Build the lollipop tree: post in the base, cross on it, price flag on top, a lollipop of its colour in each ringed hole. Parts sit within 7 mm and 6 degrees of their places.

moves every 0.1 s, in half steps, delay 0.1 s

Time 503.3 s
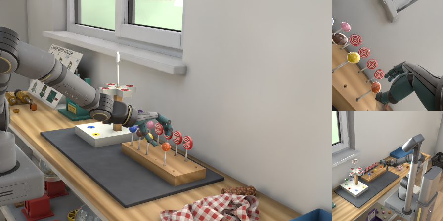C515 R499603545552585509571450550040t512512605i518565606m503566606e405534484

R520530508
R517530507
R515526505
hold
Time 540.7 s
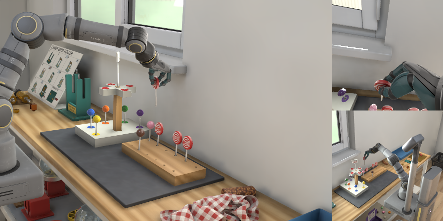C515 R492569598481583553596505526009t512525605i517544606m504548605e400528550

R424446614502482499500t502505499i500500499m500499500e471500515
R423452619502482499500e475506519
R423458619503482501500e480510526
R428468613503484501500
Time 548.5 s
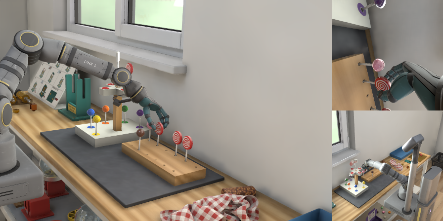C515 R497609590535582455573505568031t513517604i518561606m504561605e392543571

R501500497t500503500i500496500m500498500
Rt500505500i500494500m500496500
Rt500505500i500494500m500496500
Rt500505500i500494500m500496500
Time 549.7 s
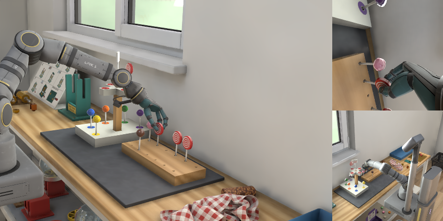C515 R497609590535582455573505568009t512526605i518547606m504550605e392543571

Rm500495500
Rt501505499i500498499m500499499
R500496500t500506499
R502480499
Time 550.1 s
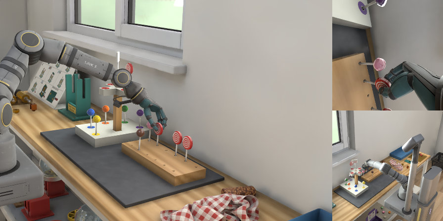C515 R497609590535582455573505568009t513525605i518547605m504546606e392543571

R503458501
R500434500500496500500t500504499
R494416500500492500500e484470478
R474402499500486500500
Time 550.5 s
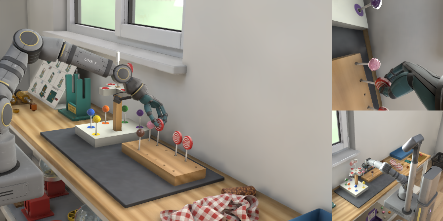C515 R497604590535582456573505568008t512527605i518547605m504547605e392541570

R451390498500480500500
R427390498500474500500
R411394500499470498500
R396404501499466498500
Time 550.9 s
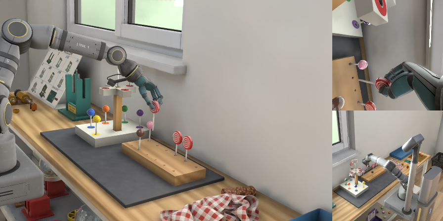C515 R491588591540582459566505575008t512527605i518547605m504547605e385532562

R389412504500464500500
R384422507500464500500e424460400
R383428510500462500500e424476412
R379432518500462500500
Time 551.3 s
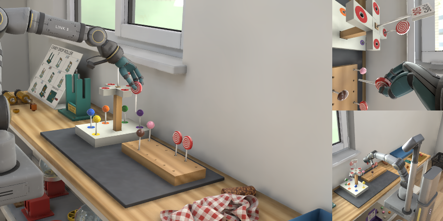C515 R474573592548582468550504586008t512527605i518547605m504547605e373523546

R379432524500460500500
R379434535500460500500
R383434546499460498500e448506450
R391440564499462498500
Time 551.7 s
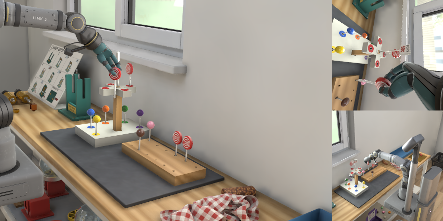C515 R455562596554581479531504595008t512527605i518547605m504547605e360522535

R405446580499462498500
R433460598499464498500
R461474610500468500500
R494490608500472500500
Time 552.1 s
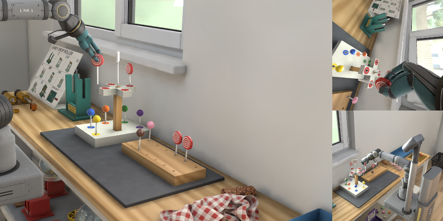C515 R440554608558581490510504599008t512527605i518547605m504547605e357522531

R517498600500476500500
R533500592502478499500
R546506588504482499500
R557516582504486501500
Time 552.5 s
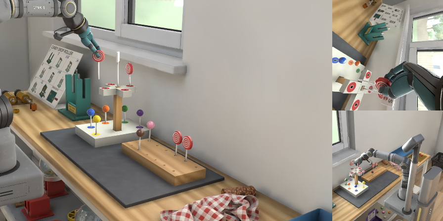C515 R440553625559580498496506600008t512527605i518547605m504547605e370520537

R553528564
R541534543
R524526521
hold
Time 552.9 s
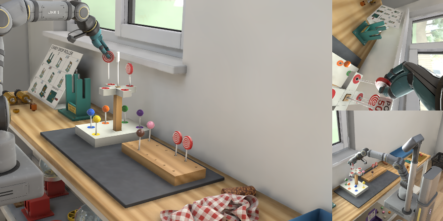C515 R447556636559580502490504599008t512527605i518547605m504547605e376523548

R507504502
hold
hold
hold
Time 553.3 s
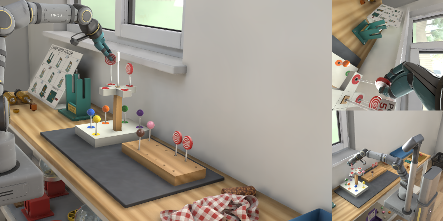C515 R448558637559580503490504599008t512527605i518547605m504547605e377524550

R502502499
R503506501497500499500
R503508503
R501508504
R503510501497500499500
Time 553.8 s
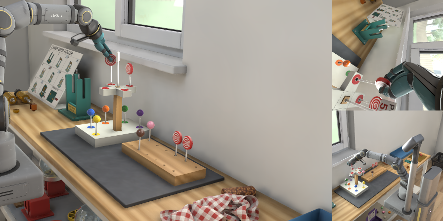C515 R448558638560580502490505599008t512527605i518547605m504547605e377524550

R503512501
R502516499498500501500
R502520499e494504506
R503526497
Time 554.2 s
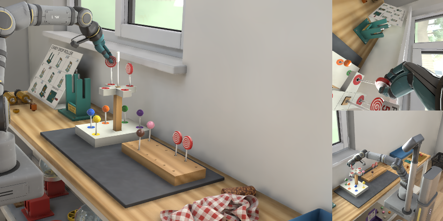C515 R448560638560580501490506599008t512527605i518547605m504547605e377525551

R503528497
R503522497
hold
hold
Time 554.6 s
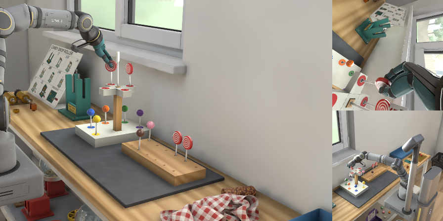C515 R449565638560580501490506599008t512527605i518547605m504547605e376525552

hold
hold
hold
hold
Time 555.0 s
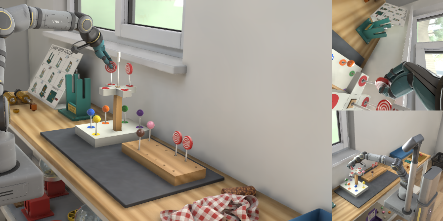C515 R449565638560580501490506599008t512527605i518547605m504547605e376525551

hold
hold
hold
hold
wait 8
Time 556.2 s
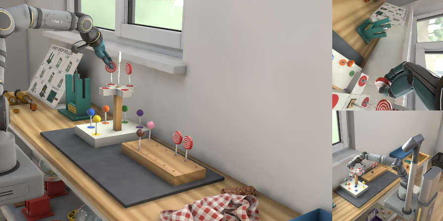C515 R449565638560580501490506599008t512527605i518547605m504547605e376525551

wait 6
Rt500502499
Rt500501500i500499500m500499500
Rt500499500i500501500m500501500
Rt500499500i500502500m500502500
Rt500498500i500502500m500503500
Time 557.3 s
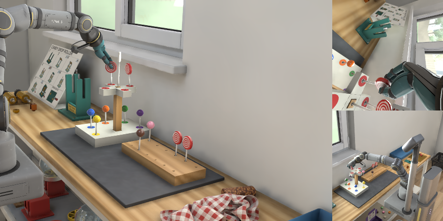C515 R449565638560580501490506599009t512526605i518548605m504547606e376525551

Rt500498500i500503500m500503500
Rt500495500i500507500m500508500
Rt500493500i500510500m500510500
Rt501496500
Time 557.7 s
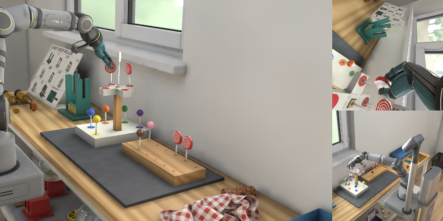C515 R449565638560580501490506599016t512523605i518551605m504552606e376525551

hold
hold
hold
R499496498t500499500i499502500m500501500
R493478498t500498500m500502500
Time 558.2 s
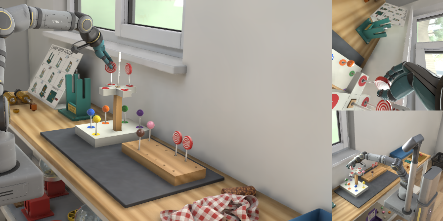C515 R449565638560580501490506599028t513519605i518560605m504560606e376525551

R485456499
R479430495503504503500i500501500
R480412486505510509500
R497406467509516514500
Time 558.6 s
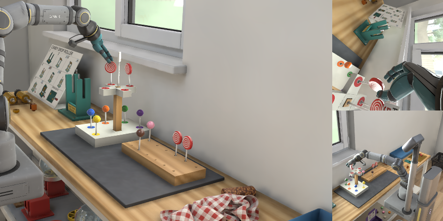C515 R446558638559581501491505599031t513517605i517561605m504562606e375525550

R520408448511520519500
R549422423514524522500
R573440406516528526500e527484467
R588464396518532527500e528486467
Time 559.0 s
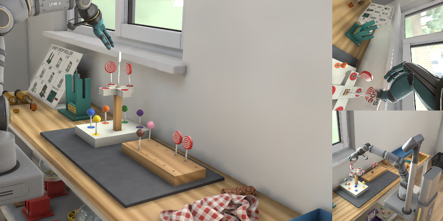C515 R449544629551586500502498600032t513517605i518562605m504562606e377523546

R596482394519534529500
R595500396520534531500
R593510399520534531500
R593520403520534531500
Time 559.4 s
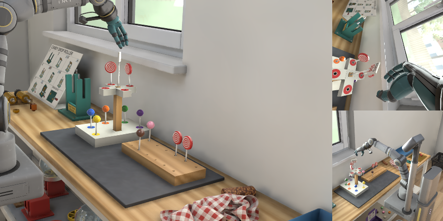C515 R463542613536593502521490597032t513517605i518562605m504562606e382520541

R590528406519534529500
R587532412521534529500
R585538412521534529500
R584542415520534531500e544516522
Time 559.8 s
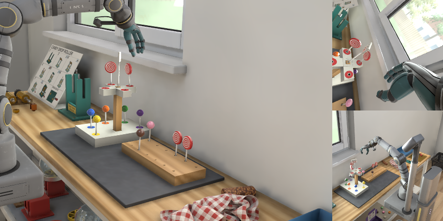C515 R476546598521598507541485590032t513517605i518562605m504562606e388520540

R583546417520534531500e552520526
R583550417520534531500e557524524
R581554418521534529500e564526518
R581558418521534529500
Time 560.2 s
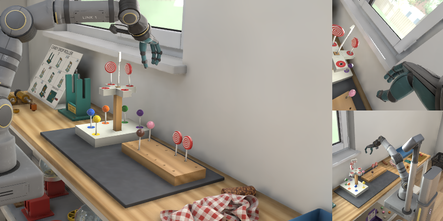C515 R489554585506599516559484579032t513517605i518562605m504562606e396523543

R580562421519534529500
R580566421520534531500
R580572421520536531500
R580580421522536531500
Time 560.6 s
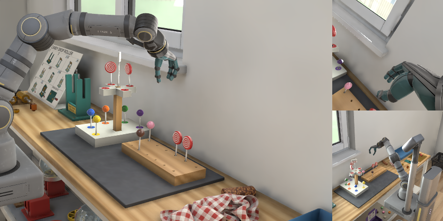C515 R501564573493596526575488564032t513517605i518562605m504562606e407528545

R578588421519534529500
R578596421519534529500
R575604424518532527500
R568612433518530526500e578570474
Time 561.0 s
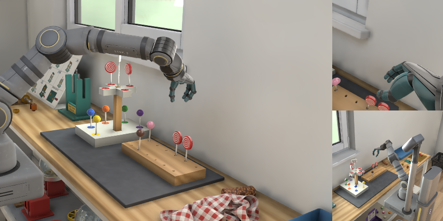C515 R513577561483591539588495548032t513517605i518562605m504562606e421536543

R559616445517528524500e567572478
R541608466513524519500
R524592483510518516500
R509560495
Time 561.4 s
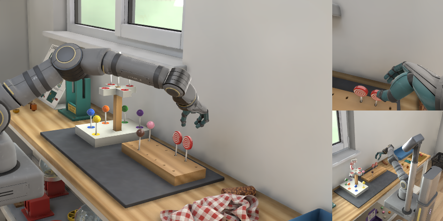C515 R522595553479584549594504534032t513517605i518562605m504562606e432548539

hold
hold
R501502502
hold
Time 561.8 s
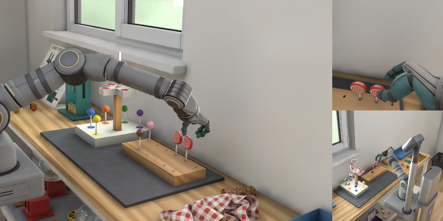C515 R523601553478583551595506531032t513517605i518562605m504562606e434550538

hold
R496512506502500499500
R493524511
R490532514
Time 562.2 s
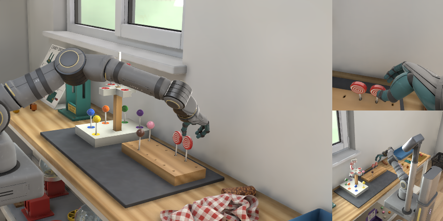C515 R523602554478583552595506532032t513517605i518562605m504562606e434551539

R492534513
R493534511
R495532510
R494522508
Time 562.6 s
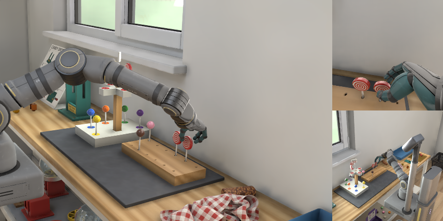C515 R521607556478582552595505531032t513517605i518562605m504562606e434551540

hold
hold
R500500500t500504500i500497500m500496500
Rt500506500i500495500m500494500
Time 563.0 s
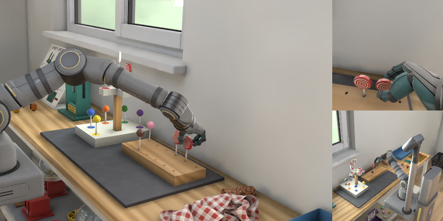C515 R521609557478582552595505532032t513517605i518562605m504562606e434551541

Ri500495500
Rt500505500i500495500m500494500
Rt500504500i500495500m500494500
Rt500504500i500495500m500494500
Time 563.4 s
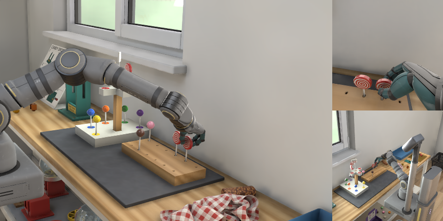C515 R521609557478582552595505532019t513524605i517556605m504555606e434551541

Rt500505500i500495500m500494500
Rt500505500i500495500m500494500
Rt500505500i500495500m500494500
Rt499500500i500494500m500499499
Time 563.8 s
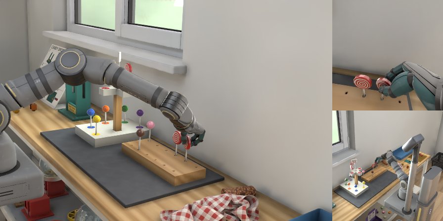C515 R521609557478582552595505532009t513528605i517550606m504548606e434551541

Rt500502499i500497500m500498499
Rt500506498i500498499m500497498
R500496500i500500499
R502478499m500497499
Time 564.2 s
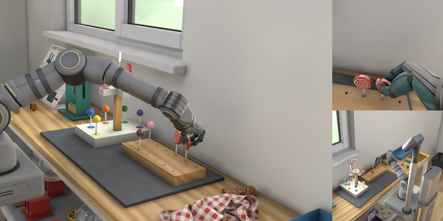C515 R521609557478582552595505532008t513527605i518548606m504548606e434551541

R503456501t500505499i500499499
R503430501
R498412501
R484396502e473462503
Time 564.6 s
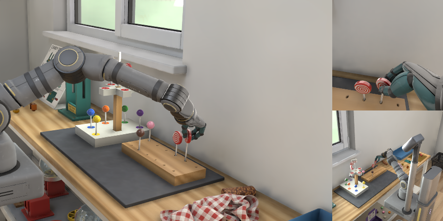C515 R521602557478582552595505531008t513528605i518549605m504548606e433550540

R467388508502500499500e458450508
R444390526504498499500
R423398546504496499500
R409410566504492499500
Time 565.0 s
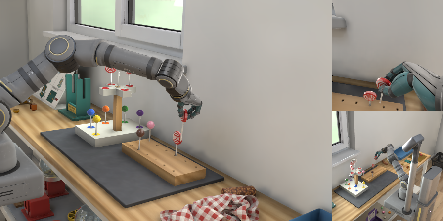C515 R516585559479582553595504532008t513528605i518549605m504548606e427542541

R404422581504492499500
R405432591504492501500e402440511
R405438596504492501500e406448504
R406444599504492501500e411456495
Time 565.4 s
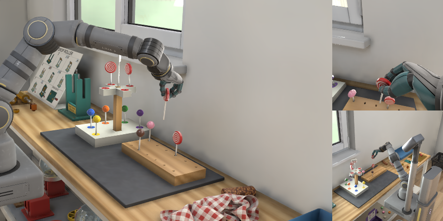C515 R501572572477581554593503535008t513528605i518549605m504548606e412530544

R407446603506492500500e416460485
R408450605506492500500
R409452609504492501500
R411454608504492501500
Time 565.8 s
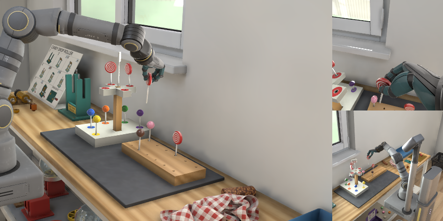C515 R486564588475580555592501539008t513528605i518549605m504548606e398524543

R412456610
R419464605504496499500
R428472596
R445488573502498499500e477496500
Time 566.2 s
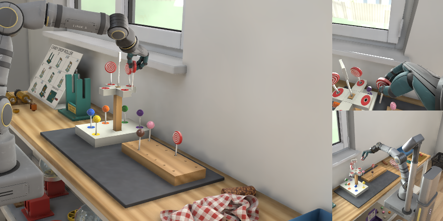C515 R473558604474579555591501542008t513528605i518549605m504548606e389520538

R464502549e485500505
R482510526
hold
hold
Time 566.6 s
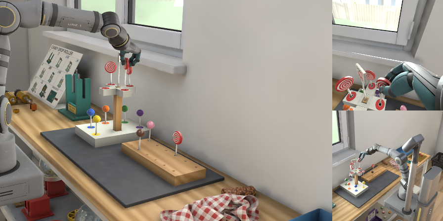C515 R466557614474579556590500543008t513528605i518549605m504548606e386520538

hold
hold
R502502499497500499500
R502506499
R502510499497500497500
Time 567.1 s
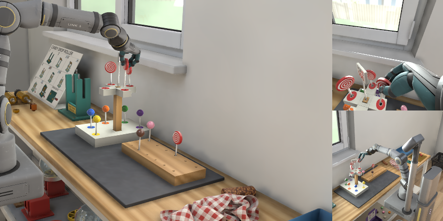C515 R466558614474579555590500543008t513528605i518549605m504548606e386520538

R502512499497500497500
R502516499
R502520499
R502528499
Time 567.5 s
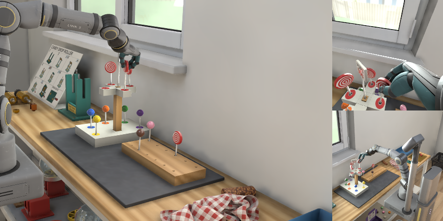C515 R466560614475580554590499543008t513528605i518549605m504548606e386520538

R502532499
R500526500
hold
hold
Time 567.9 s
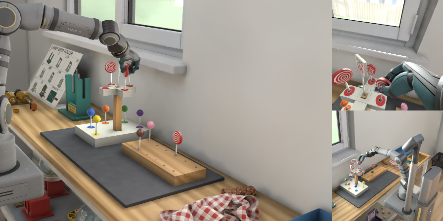C515 R466565614475580554590499543008t513528605i518549605m504548606e386520538

hold
hold
hold
hold
hold
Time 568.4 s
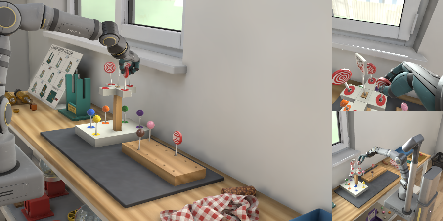C515 R466565614475580554590499543008t513528605i518549605m504548606e386520538

Rt500504499m500498499
Rt500501500i500499500m500499500
Rt500499500i500501500m500501500
Rt500499500i500502500
Rt500498500i500502500m500502500
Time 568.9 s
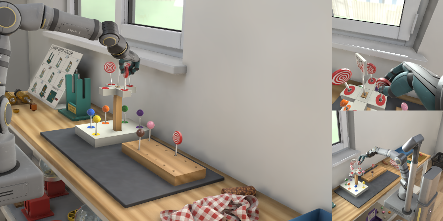C515 R466565614475580554590499543010t513527605i518549605m503548606e386520538

Rt500497500i500503500m500503500
Rt500495500i500506500m500507500
Rt500493499i500509500m500511499
Ri500507500m500508499
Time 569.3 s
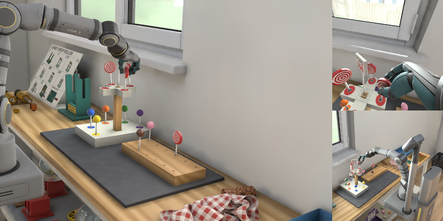C515 R466565614475580554590499543018t513523605i518554605m503553606e386520538

hold
Rt500499500
hold
R503496497t500498500i500502500m500502500
R506478492
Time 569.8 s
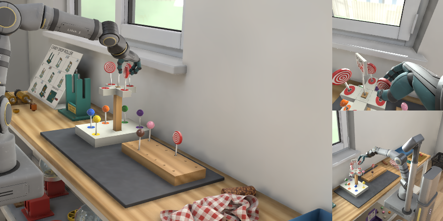C515 R466565614475580554590499543028t513519604i518560605m503560605e386520538

R510458481
R523454469
R538462457500502500500
R561488438498504501500
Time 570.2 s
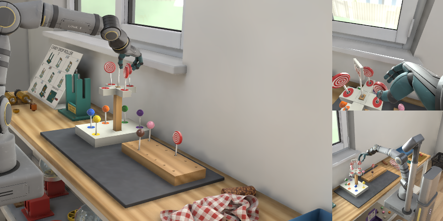C515 R467560611475580554590499543032t513517604i518561605m503561605e387520537

R581512422496504501500
R596534411496504501500
R601552407496506501500e563530546
R602562406496506501500
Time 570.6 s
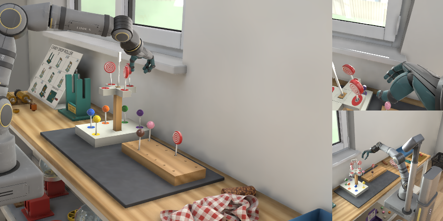C515 R480561599476581553591501541032t513517604i518562605m503561605e391521541

R600572405497508503500
R596578406497508503500
R592584408497508503500
R587590412494508502500
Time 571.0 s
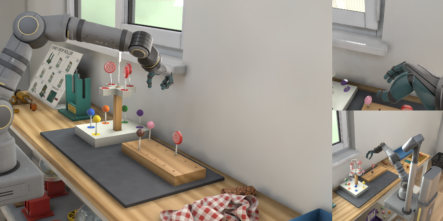C515 R495573585476582552593503537032t513517604i518562605m503561605e403527546

R584594413494508502500
R577600417496508501500e582560498
R569602425496506501500e576562494
R551596441e562554495
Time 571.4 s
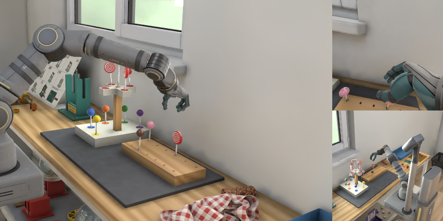C515 R509588571477583551594505533032t513517604i518562605m503561605e417536547

R535582460498504501500
R520554478
R509528490
hold
